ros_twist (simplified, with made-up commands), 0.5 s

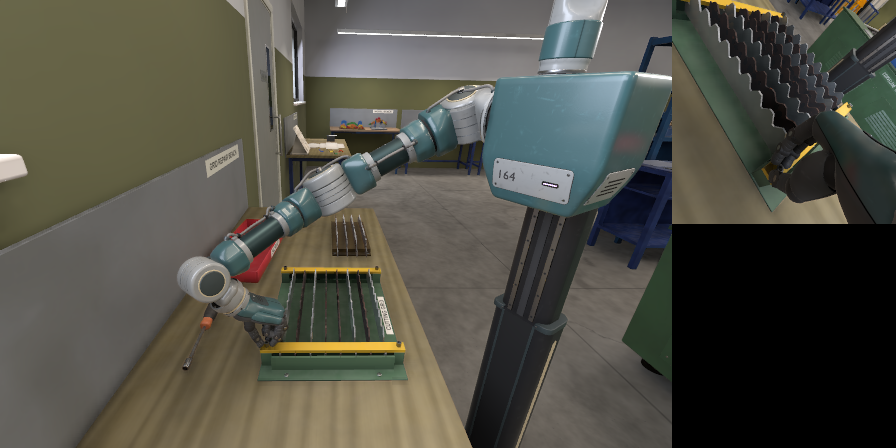R 528 -224 61, 0 -1 -100, -100 0 0, 6, tips 17 35 125, 23 54 124, 7 58 126, -10 43 56, -22 42 51. Base. Camera 669 304 553, -47 -80 -38, -86 50 2

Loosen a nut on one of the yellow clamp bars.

twist: {linear: {x: -0.001, y: 0.001, z: 0.000}, angular: {x: 0.01, y: -0.02, z: -1.69}}
gripper: {position: 0.022}
thumb: {thumb_x: -0.001, thumb_y: -0.011, thumb_z: 0.000}
index: {index_x: 0.000, index_y: 0.019, index_z: 0.002}
middle: {middle_x: 0.000, middle_y: 0.012, middle_z: -0.002}
ring: {ring_x: 0.001, ring_y: -0.004, ring_z: 0.015}
little: {little_x: 0.001, little_y: -0.004, little_z: 0.013}
cmd_vel: {linear: {x: 0.000, y: 0.000}, angular: {z: 0.000}}
